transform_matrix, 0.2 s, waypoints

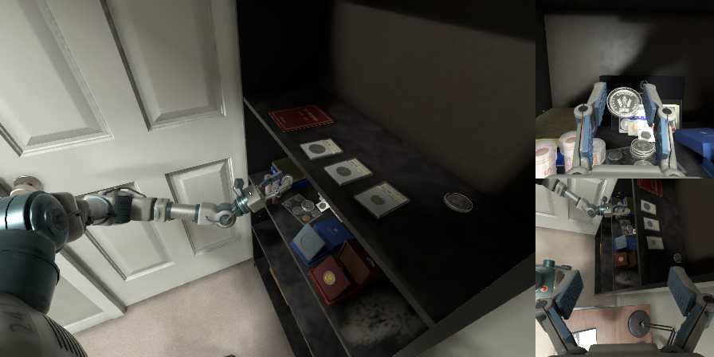R 348 -108 1384, 28 73 -63, 91 2 42, 96. L 566 424 895, 92 2 39, 3 -100 -3, 43. Base. Camera 312 -106 1437, 26 69 -67, 94 -35 0
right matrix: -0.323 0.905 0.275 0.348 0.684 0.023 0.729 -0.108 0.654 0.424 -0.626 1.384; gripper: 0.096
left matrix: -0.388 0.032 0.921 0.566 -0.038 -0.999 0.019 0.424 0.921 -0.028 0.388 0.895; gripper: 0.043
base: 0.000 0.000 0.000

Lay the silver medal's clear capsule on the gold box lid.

right matrix: -0.323 0.906 0.275 0.348 0.685 0.023 0.728 -0.108 0.653 0.423 -0.628 1.384
left matrix: -0.328 0.022 0.944 0.572 -0.031 -0.999 0.012 0.474 0.944 -0.025 0.328 0.898; gripper: 0.041
